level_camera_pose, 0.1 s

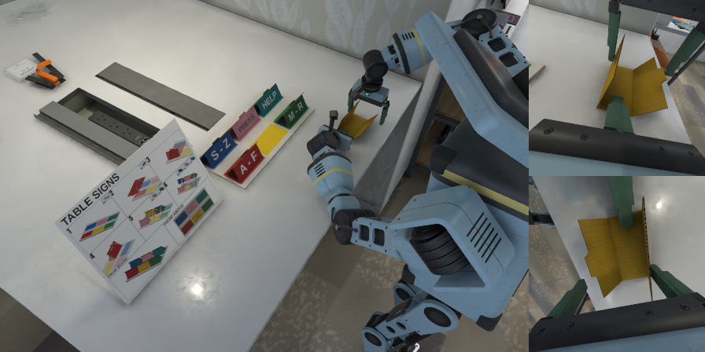R 358 1088 1188, 4 100 -2, -82 5 57, 110. L 281 1126 1134, 48 48 73, 83 0 -55, 0. Base. Camera 1141, 0 77 64, 100 0 0
R590772547504600498418505557110 L570781534548548573583500445000 B500500500

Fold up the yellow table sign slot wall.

R587773550492599506418490556070 L570784533548550572583500445000
